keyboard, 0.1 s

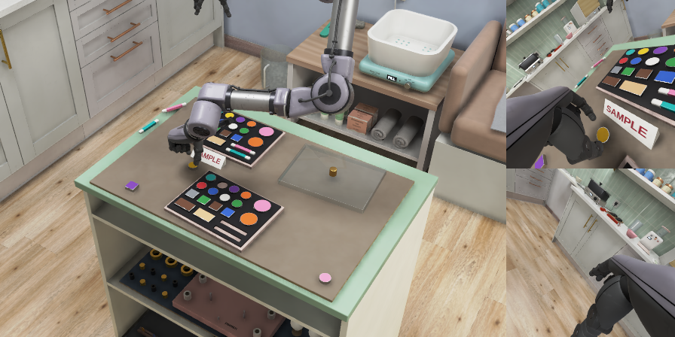R -140 1118 2165, 0 100 0, -97 0 23, 96, tips 15 -12 123, 26 105 124, 5 106 125, -16 106 122, -40 102 103. L -169 1170 1414, 0 100 0, 60 0 -80, 21, tips 14 -21 124, 23 -72 126, 5 -43 74, -11 -40 66, -27 -38 59. Base. Camera 1222, 0 65 76, 100 0 0

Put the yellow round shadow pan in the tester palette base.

L> f2 x1
